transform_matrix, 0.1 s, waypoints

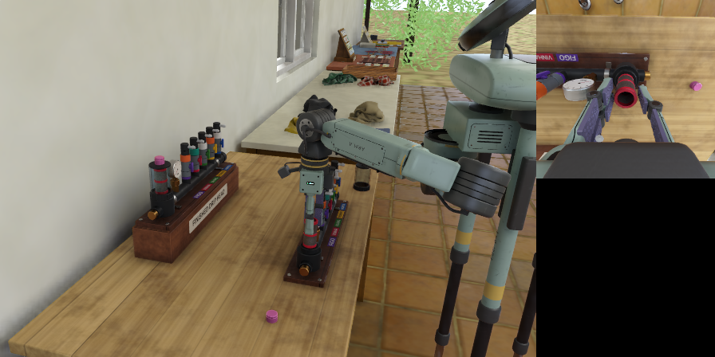R 564 149 940, -1 0 -100, 15 99 0, 40. Base. Camera 559 1189 1459, 10 -93 -36, -99 -12 2
matrix: -0.989 0.147 -0.005 0.564 0.147 0.989 -0.001 0.149 0.005 -0.002 -1.000 0.940; gripper: 0.040
base: 0.000 0.000 0.000

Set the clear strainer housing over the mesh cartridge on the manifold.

matrix: -0.987 0.161 -0.008 0.563 0.161 0.987 -0.005 0.146 0.007 -0.006 -1.000 0.961
